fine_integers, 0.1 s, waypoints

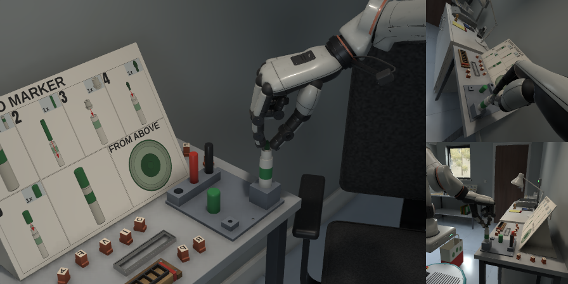R 567 -113 152, 18 19 -96, 62 74 26, 0, tips 22 54 176, 23 82 178, 9 63 92, -14 60 83, -30 58 75. Camera -64 743 812, 57 -63 -53, -74 -67 -1
56661,-11343,15161,10327,28321,3717,0,2177,5420,17639,2267,8203,17791,877,6332,9222,-1407,5980,8256,-3043,5811,7486

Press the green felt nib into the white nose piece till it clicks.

56573,-11419,14513,10473,28370,3770,0,2234,5967,17525,2341,7637,17620,952,6267,9221,-1418,5982,8264,-3030,5826,7416
